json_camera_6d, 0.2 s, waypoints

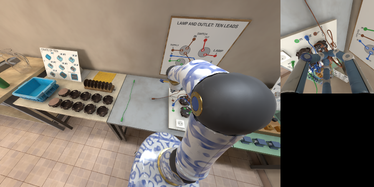R 267 -36 676, 41 25 88, 69 -71 -12, 4, tips 0 -6 143, 10 4 145, -12 4 145. Base. Head 12 52. Camera 716, 0 -62 -78
{"arm": {"position": [0.267, -0.036, 0.676], "rotation": [-0.592, -0.657, 0.468, 0.692, -0.711, -0.122], "gripper": 0.004, "thumb": [0.000, -0.006, 0.143], "index": [0.010, 0.004, 0.145], "middle": [-0.012, 0.004, 0.145]}, "base": [0.000, 0.000, 0.000], "head": [0.202, 0.900]}

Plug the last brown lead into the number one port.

{"arm": {"position": [0.321, -0.014, 0.703], "rotation": [-0.557, -0.642, 0.527, 0.658, -0.728, -0.191], "gripper": 0.009, "thumb": [0.000, -0.003, 0.142], "index": [-0.017, -0.003, 0.126], "middle": [0.017, -0.002, 0.125]}, "base": [0.000, 0.000, 0.000], "head": [0.202, 0.900]}
